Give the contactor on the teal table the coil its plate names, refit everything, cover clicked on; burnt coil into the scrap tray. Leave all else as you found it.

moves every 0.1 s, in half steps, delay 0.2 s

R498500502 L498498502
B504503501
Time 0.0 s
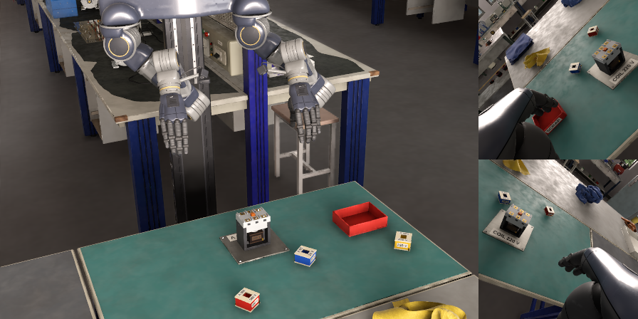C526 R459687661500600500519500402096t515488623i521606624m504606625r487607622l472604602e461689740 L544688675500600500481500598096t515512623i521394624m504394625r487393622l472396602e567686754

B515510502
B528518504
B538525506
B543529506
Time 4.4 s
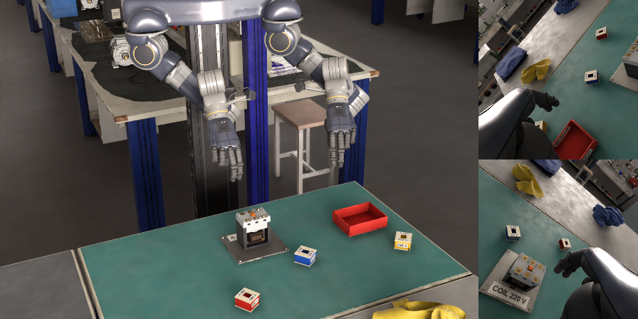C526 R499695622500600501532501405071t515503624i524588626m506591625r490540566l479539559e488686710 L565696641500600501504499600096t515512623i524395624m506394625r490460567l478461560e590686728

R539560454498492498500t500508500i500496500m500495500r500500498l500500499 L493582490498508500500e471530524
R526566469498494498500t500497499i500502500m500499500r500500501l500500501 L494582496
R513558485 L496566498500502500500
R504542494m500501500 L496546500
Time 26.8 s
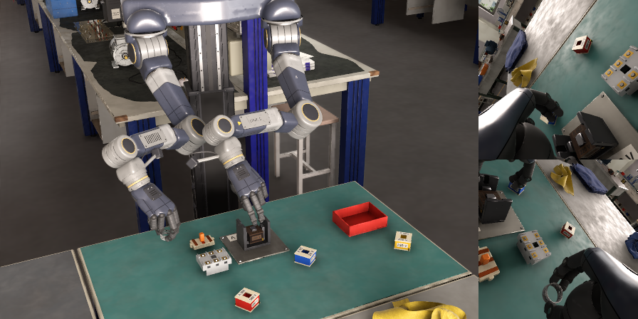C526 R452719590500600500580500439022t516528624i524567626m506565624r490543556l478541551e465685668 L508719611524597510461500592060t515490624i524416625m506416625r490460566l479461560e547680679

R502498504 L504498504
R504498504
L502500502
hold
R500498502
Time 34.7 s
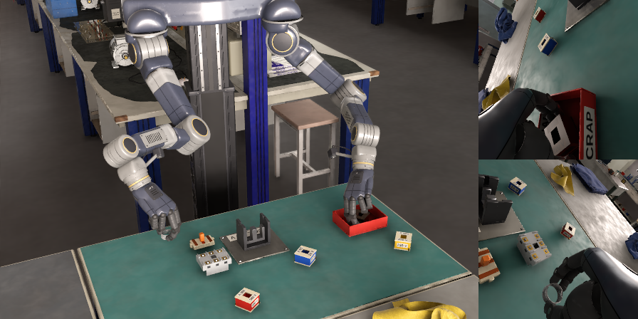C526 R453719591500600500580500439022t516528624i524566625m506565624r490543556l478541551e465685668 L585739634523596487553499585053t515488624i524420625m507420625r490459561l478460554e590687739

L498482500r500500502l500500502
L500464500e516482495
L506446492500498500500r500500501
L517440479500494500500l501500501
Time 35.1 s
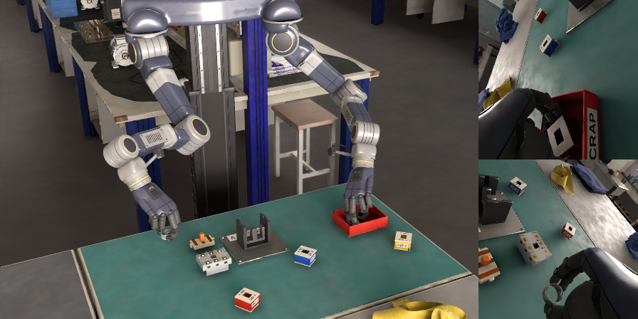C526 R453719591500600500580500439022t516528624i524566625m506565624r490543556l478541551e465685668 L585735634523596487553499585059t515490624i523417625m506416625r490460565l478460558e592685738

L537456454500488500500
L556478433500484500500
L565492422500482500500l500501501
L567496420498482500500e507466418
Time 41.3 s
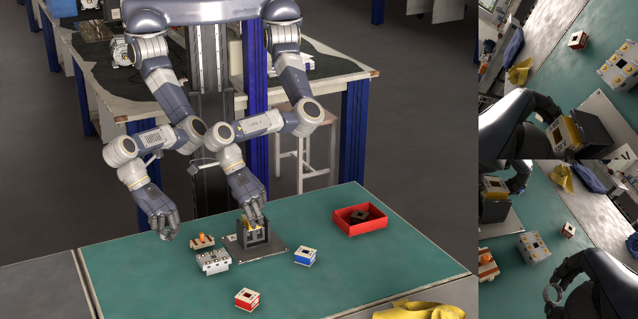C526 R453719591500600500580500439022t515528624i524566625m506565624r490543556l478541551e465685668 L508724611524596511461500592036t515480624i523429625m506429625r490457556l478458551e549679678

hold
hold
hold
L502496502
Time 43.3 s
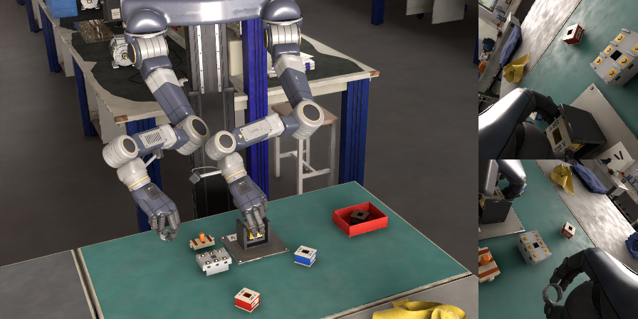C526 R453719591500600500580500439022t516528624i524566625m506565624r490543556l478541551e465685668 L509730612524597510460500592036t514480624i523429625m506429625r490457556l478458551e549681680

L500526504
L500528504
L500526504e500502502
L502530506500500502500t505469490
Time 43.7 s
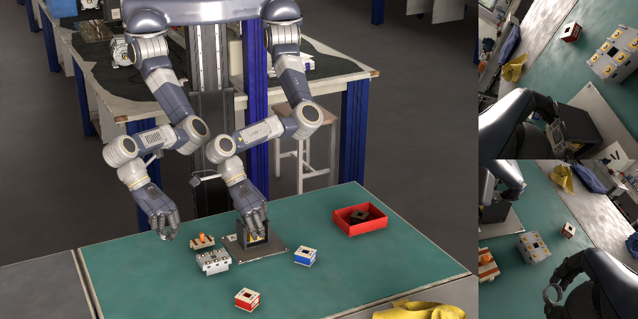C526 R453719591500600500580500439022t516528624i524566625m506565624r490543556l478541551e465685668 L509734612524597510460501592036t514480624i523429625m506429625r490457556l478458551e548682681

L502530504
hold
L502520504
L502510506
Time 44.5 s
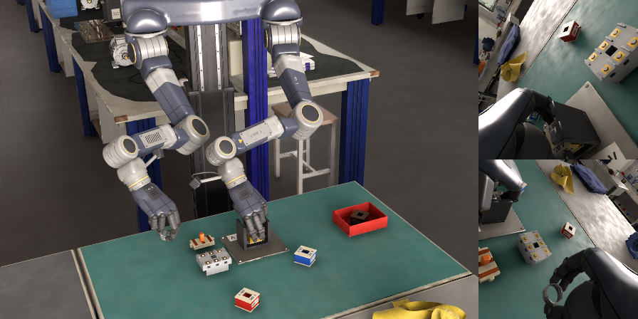C526 R453719590500600500580500439022t516528624i524566625m506565624r490543556l478541551e465685668 L509734611524597510460500592036t514481624i523430625m506429625r490457556l478458551e549682680

Lt503468491m500514495
hold
Lt501476494i499512497m500511496
Lt500492499i500504499m500504499
Lt500501500i500499500m500499500
Lt500502500i500498500m499498500
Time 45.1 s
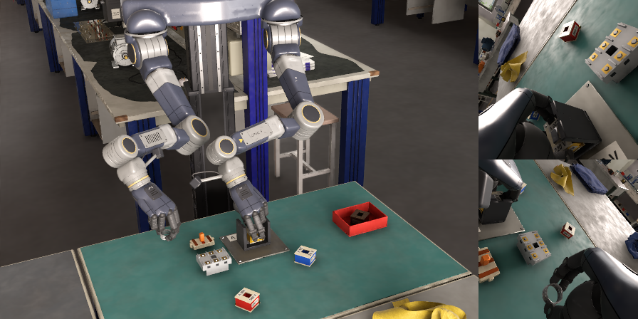C526 R453719591500600500580500439022t516528624i524566625m506565624r490543556l478541551e465685668 L509734612523597510460500592037t515481624i524429625m506429625r490457556l478458551e549682680

Lt500503500i500497500m499497500
Lt500504500i500496500m500496500
Lt500506500i500493500m500493500r500502503l500501502
Lt500504500l500502505
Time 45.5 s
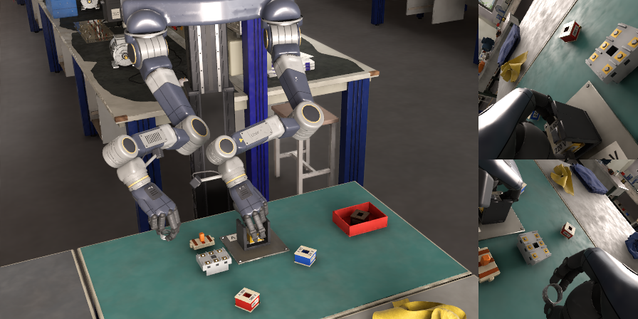C526 R453719591500600500580500439022t516528624i524566625m506565624r490543556l478541551e465685668 L509734612523597510460501592044t514484624i524425625m506425625r490457556l478458551e549682680

Lm500496500r500502507l500501504
Lr500500504
L500498502t501500500i500499500r500500503l501501503
L500486502r500500502
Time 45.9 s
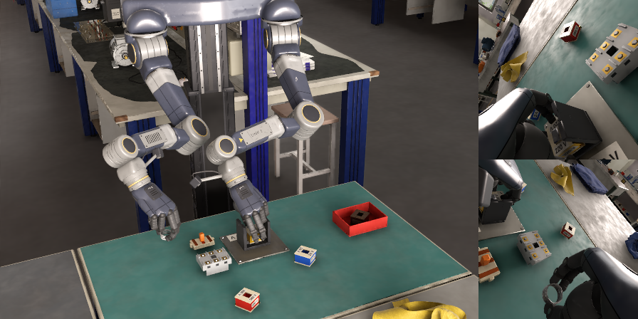C526 R453719591500600500580500439022t516528624i524566625m506565624r490543556l478541551e465685668 L509734612523597510460501592054t514488624i524420625m506419625r490459562l478460556e549682680

L500470502r500500502l501501503
L502448502r500500502
L504432504r500500502
L521434511500506502500l500500501e532484496
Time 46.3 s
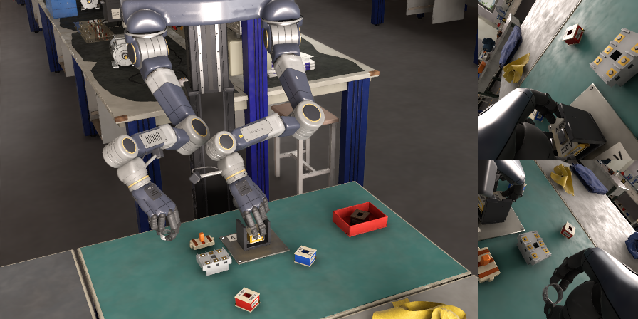C526 R453719591500600500580500439022t516528624i524566625m506565624r490543556l478541551e465685668 L509727612523597509460501592054t515488624i524419625m506419625r490459564l479461559e549681679

R502498502 L543446523500512506500r500501501e557494513
R514498507498504500500 L568468534500518508500
R529496514498508500500 L586488543499522510500
R551496523500512500500 L593496548499524512500
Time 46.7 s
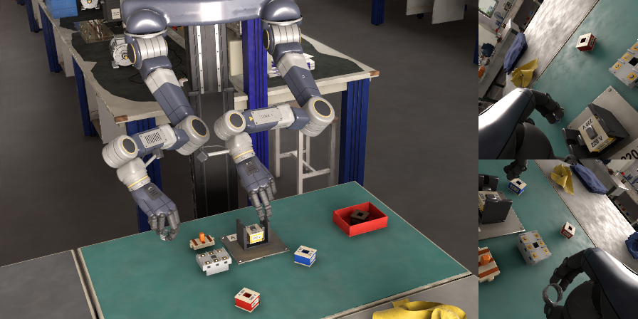C526 R453719591501600500579499438022t516528624i524566625m506565624r490543556l478541551e465686669 L517716615521598507468500595054t515488624i524419625m506419625r490460566l479461560e561680683

R568494530500518500500 L593498548499526512500e582526601
R582494535500522500500 L593498548499526512500e572520606
R588494535500524500500t501514496e542510569 L593498546499524512500e558516610
R590496537500524500500t501516495i498489497m500496499e538508568 L591498545499524512500e546512609
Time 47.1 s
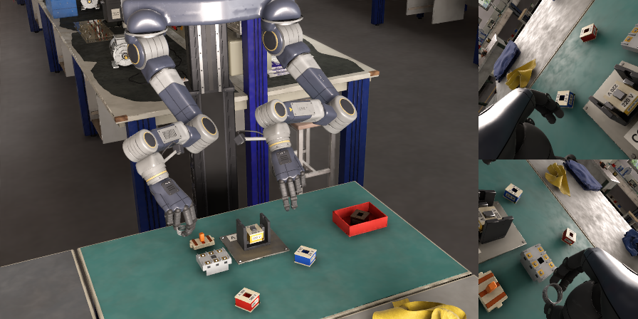C526 R468718596501600500570499429022t516528624i524566625m506565624r490543556l478541551e473689681 L537716625512599503487499599054t515488624i524419625m506419625r490460566l479461560e579687705

R590494537500524498500t502518495m500495499e530506568 L591498545499524512500e536504604
R588494537500526498500t502518494i498488496m500495498e524504564 L588502543499522510500e527500594
R588494535500526498500m500494498e523500559 L578508537499520510500e517496577
R588496535502524498500e523496553 L551516525500514506500e507498551
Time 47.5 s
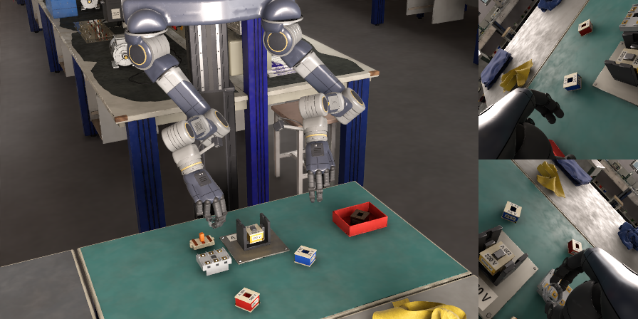C526 R488717604501600500556499417022t515529624i523566625m506565624r490543556l478541551e480691696 L557716634503600500505499600054t515488624i524419625m506419625r490460566l479461560e587688728

R584500535502524498500e519492547 L525520514500508502500
R566518528500518500500e510498541 L508514504
R545536519500512500500 L500504502
R519540509t502514496i499489497m500496499
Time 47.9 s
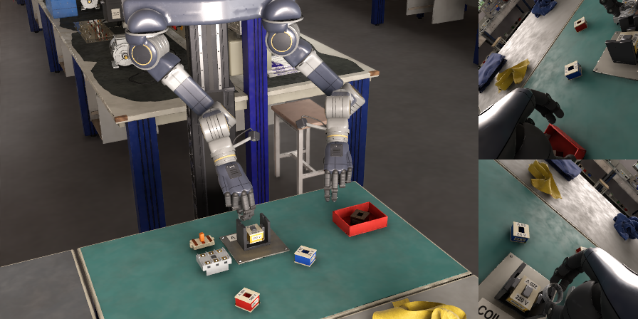C526 R506718611502600500541499409022t515529624i523566625m506565624r490543556l478541551e483690707 L564719638500600500513500599054t515488624i524419625m506419625r490460566l479461560e588688736

R504534504500502498500t502511497i499491497m500498499
R498518502
Rt502512497
Rm500497499
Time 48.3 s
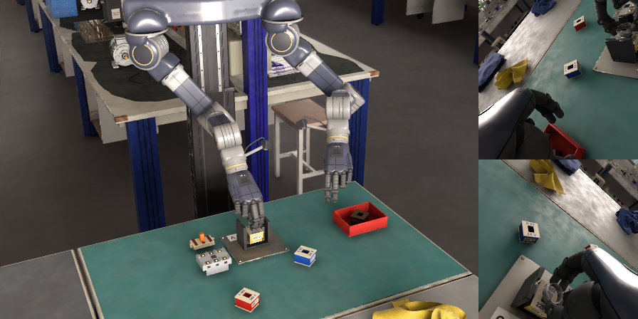C526 R509725612502600500538499408022t515528624i524566625m506565624r490543556l478541551e482692709 L564719638500600500512500599054t515488624i524419625m506419625r490460566l479461560e588689736

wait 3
R496500502
R494500502 L496500502
hold
L496498502
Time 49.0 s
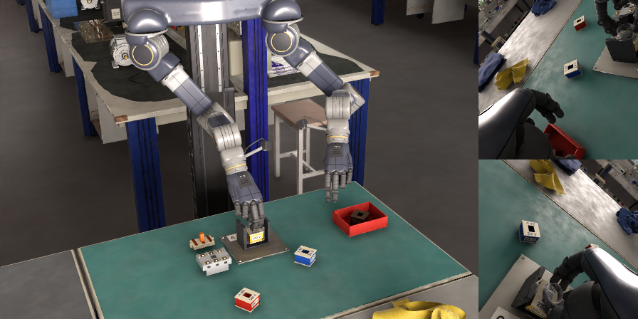C526 R509726612502600500539499408022t515528624i524566625m506565624r490543556l478541551e481692709 L564719638500600500512500599054t515488624i524419625m506419625r490460566l479461560e588689736

R498498500
hold
R500500502500500502500
R500504502500500506500
R500508502
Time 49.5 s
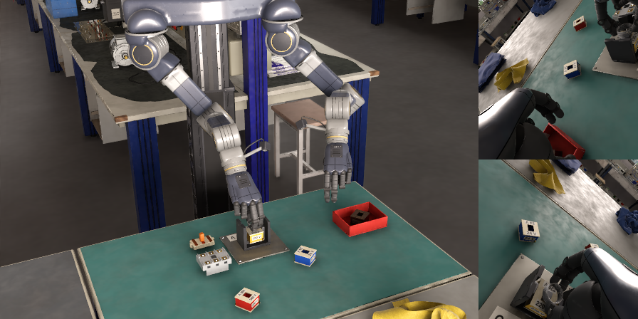C526 R508726612502600500539499408022t515528624i524566625m506565624r490543556l478541551e481692709 L564719638500600500512500599054t515488624i524419625m506419625r490460566l479461560e588689736

R498512502
R496512502
R498506502
hold
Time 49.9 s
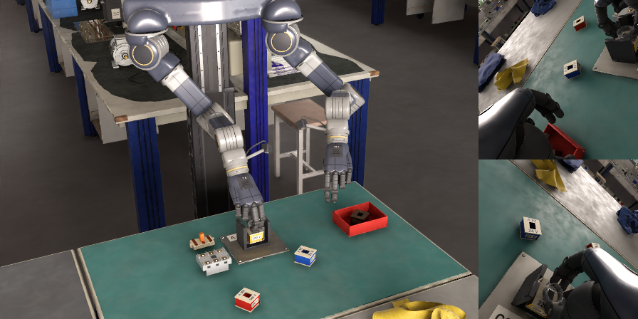C526 R509728612500600500539500408022t515528624i524566625m506565624r490543556l478541551e481693709 L564719638500600500512500599054t515488624i524419625m506419625r490460566l479461560e588689736

hold
hold
Rt501506499i499495499m500498500
Rt500499500i500499500m500499500
Rt500499500i500502500m500502500
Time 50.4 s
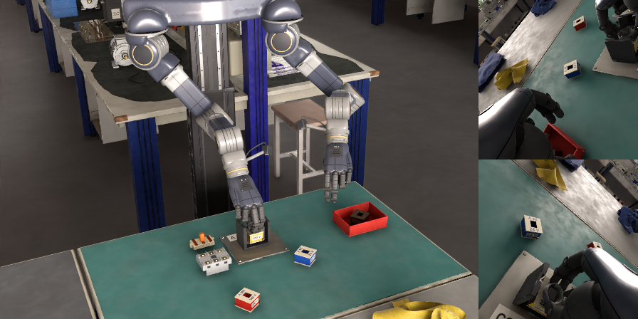C526 R509728612500600500539500408023t515528624i524566625m506565624r490543556l478541551e481693709 L564719638500600500512500599054t515488624i524419625m506419625r490460566l479461560e588689736

Rt500498500i500503500m500503500
Rt500497500i500504500m500505500
Rt500494500i500506500m500506500r500499502l500499502
Ri500504500r500497503l500499504
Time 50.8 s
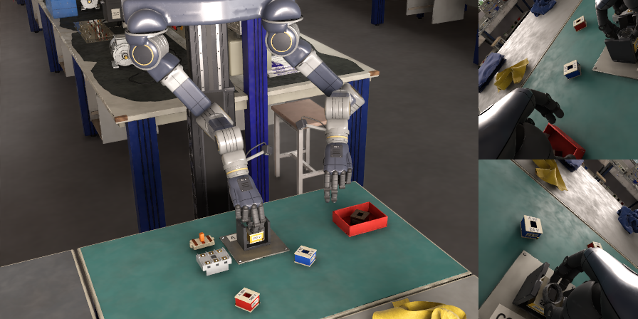C526 R509728612500600500539500408028t515525624i524569625m506568624r490543556l478541551e481693709 L564719638500600500512500599054t515488624i524419625m506419625r490460566l479461560e588689736

Rm500504501r500498506l500499503
Rr500499504l501499505
Rl501499504
R498492502t500494500i500506500m500505500r500500502l501499504
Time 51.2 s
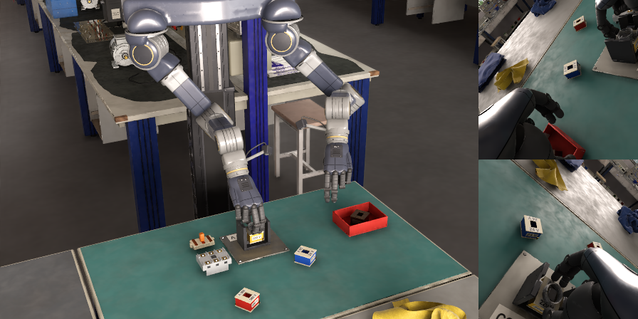C526 R509728612500600500539500408038t515520624i524573625m506573625r490540561l478540555e481693709 L564719638500600500512500599054t515488624i524419625m506419625r490460566l479461560e588689736

R498478502m500505500r500500502
R494458502r500500502
R484442501r500500502
R460452500r500500502e513488491
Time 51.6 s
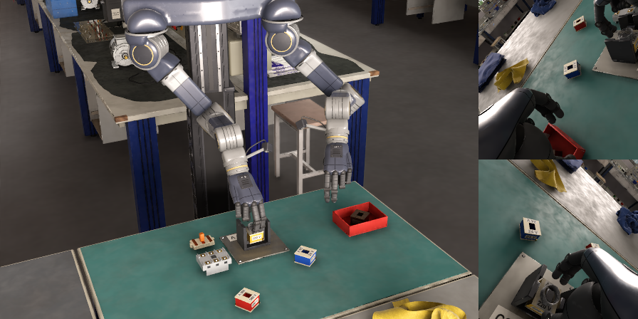C526 R508724612500600500539500408048t515515624i524579625m506578625r490540564l479539559e482692709 L564719638500600500512500599054t515488624i524419625m506419625r490460566l479461560e588689736

R428482500r500500502
R406508500
R396520498
R400524498500498500500e466524492
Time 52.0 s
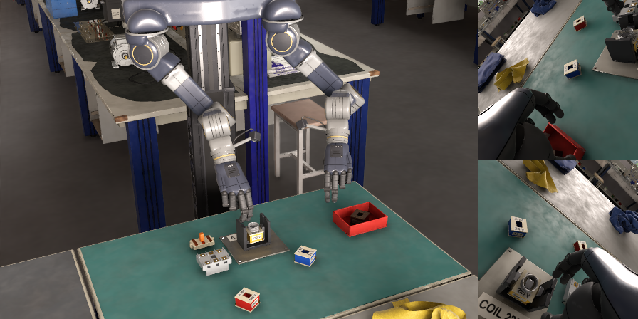C526 R495719612500600500539500408049t515514624i524579625m506579625r490540566l479539559e480693708 L564719638500600500512500599054t515488624i524419625m506419625r490460566l479461560e588689736

R410528501e468520494
R430528500e472518496
R458528500e480514501
R480522501
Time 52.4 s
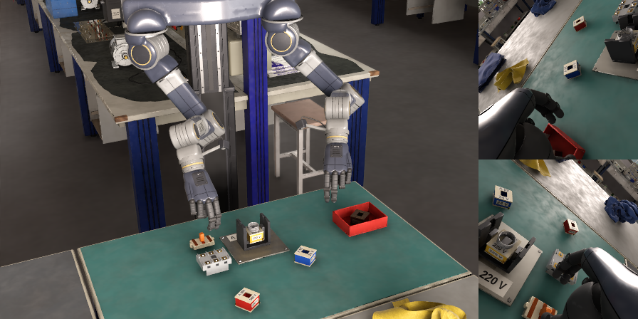C526 R476725612500600500540500408049t515514624i524579625m506579625r490540566l479539559e473698706 L564719638500600500512500599054t515488624i524419625m506419625r490460566l479461560e588689736

hold
hold
hold
hold
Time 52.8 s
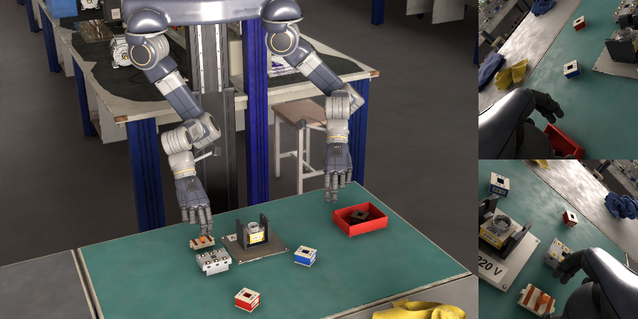C526 R474727611500600500539500408049t515514624i524579625m506579625r490540566l479539559e471699707 L564719638500600500512500599054t515488624i524419625m506419625r490460566l479461560e588689736

R500500502
hold
R500500502
hold
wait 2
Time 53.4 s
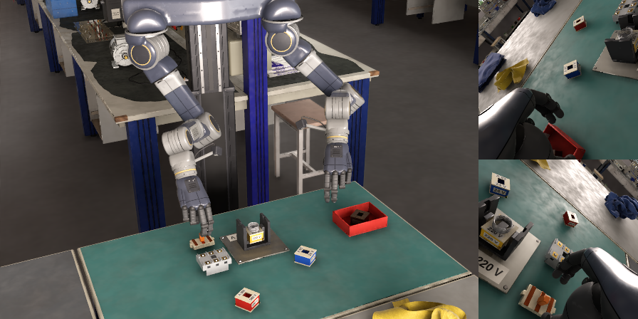C526 R474728612500600500539500408049t515514624i524579625m506579625r490540566l479539559e471699707 L564719638500600500512500599054t515488624i524419625m506419625r490460566l479461560e588689736

R496512502t500503500i500499500m500499500
R496528502498498498500t501508499i500497500m500496499r500500499l500500499
R496544502t500503500i500499500m500499500r500501500l501500500
R496550502t500508499i500496500m500496499r500500499l500500499
R498542502t500503500i500496500m500496500r500500501l500500501
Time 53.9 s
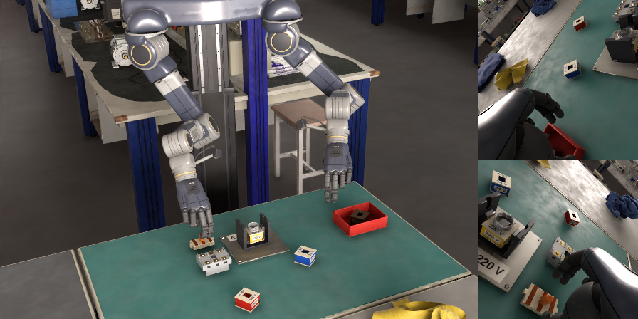C526 R474732612500600499540499408043t515519624i524578625m506576625r490540566l479539559e468701709 L564719638500600500512500599054t515488624i524419625m506419625r490460566l479461560e588689736

R498528502500500500500i500496500
R498514502t500497501i500496501m500496501
Ri500496501m500496501
Ri500495500m500496500
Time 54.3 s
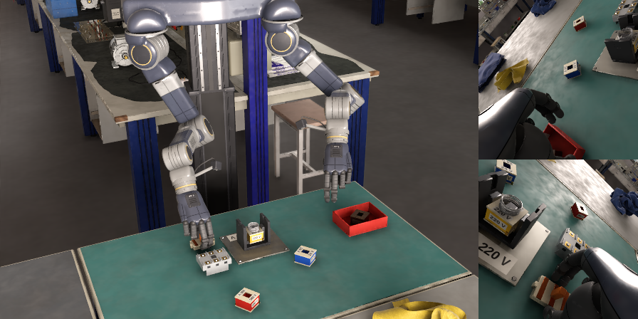C526 R474740612500600500540500408035t515522624i524573625m506572625r490540566l478539560e465702710 L564719638500600500512500599054t515488624i524419625m506419625r490460566l479461560e588689736

Rt500499500i500493500m500495500
Ri500493500m500494500
Ri500494500
Ri500499500m500494500
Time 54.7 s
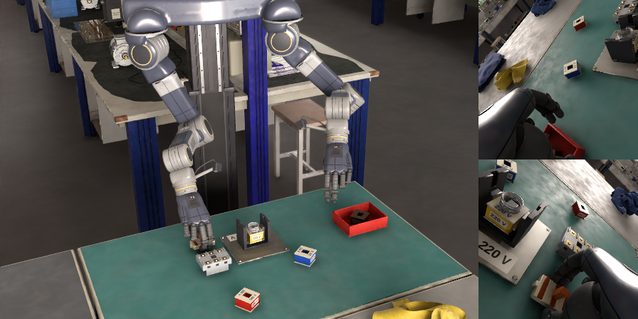C526 R474740612500600500540500408033t515519625i524567626m506567625r490540566l478539560e465702710 L564719638500600500512500599054t515488624i524419625m506419625r490460566l479461560e588689736

Rt501510498i499495498m500497498r500500499l500500499
Rt502523495i498490496m500493496r500500497l501500497
Rt503533490i498484494m500488493
R498496502t503533490i498483494m499486494r500500497
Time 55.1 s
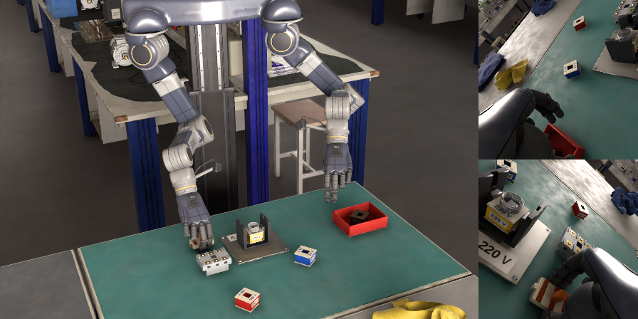C526 R474740612500600500540500408030t515519624i524564626m506564625r490540566l478539559e465702710 L564719638500600500512500599054t515488624i524419625m506419625r490460566l479461560e588689736

R498486502r500500497l501501497e514494495
R500470500
R502448500r500500497
R506432502r500500497l500500498
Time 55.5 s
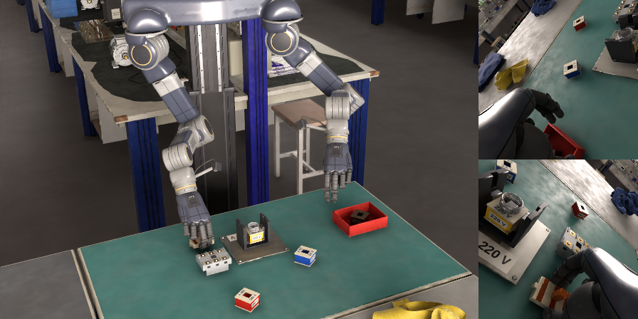C526 R474738612500600500540500408028t515521624i524564625m506564625r490540562l479540556e468701710 L564719638500600500512500599054t515488624i524419625m506419625r490460566l479461560e588689736

R518428503
R532430502r500501497l500500498
R554440501e545468489
R574454500500502500500
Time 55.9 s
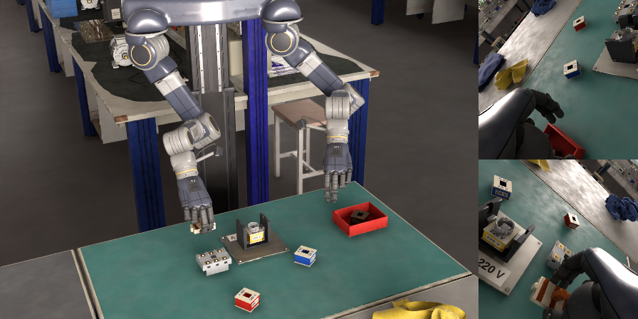C526 R477724612500600499540499408028t515521624i524564625m506564625r490540559l479540553e474698706 L564719638500600500512500599054t515488624i524419625m506419625r490460566l479461560e588689736

R588474501r499501499l500501499
R592490501500502500500
R588502501
R578508501r500501499l500501499e522482507
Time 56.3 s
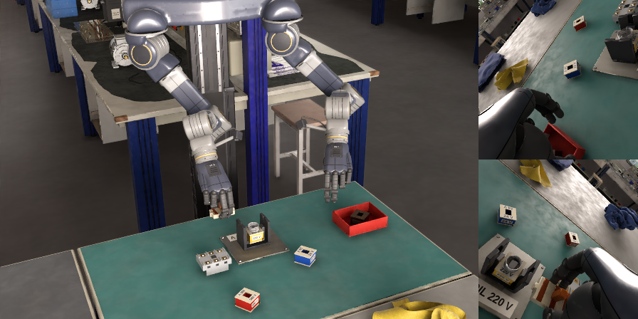C526 R494716611500600500539500408028t515521624i524564625m506564625r490541557l479541552e481692706 L564719638500600500512500599054t515488624i524419625m506419625r490460566l479461560e588689736

R552516501e514490507
R524522501e502500506
R506514502
R498504502
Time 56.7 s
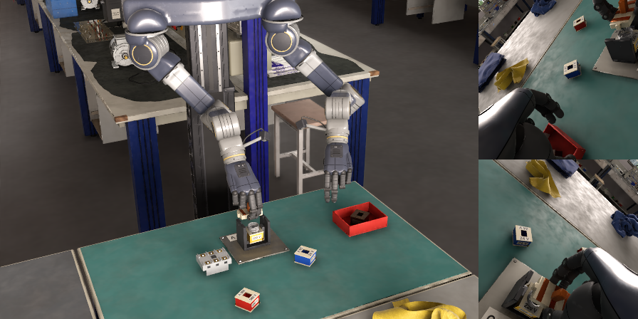C526 R509719611500600500539500408028t515521624i524564625m506564625r490542556l478542551e484690708 L564720638500600500512500599054t515488624i524419625m506419625r490460566l479461560e588689736

hold
R498498500498502500500
hold
R498498502
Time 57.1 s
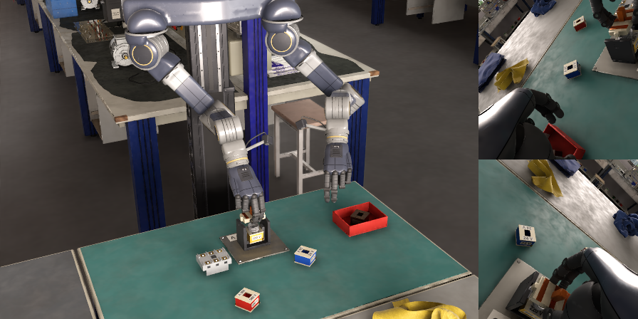C526 R509720611500600500539500408028t515521624i524564625m506564625r490542556l478542551e484690708 L564719638500600500512500599054t515488624i524419625m506419625r490460566l479461560e588689736

hold
hold
R496498502
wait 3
R498500500502500498500
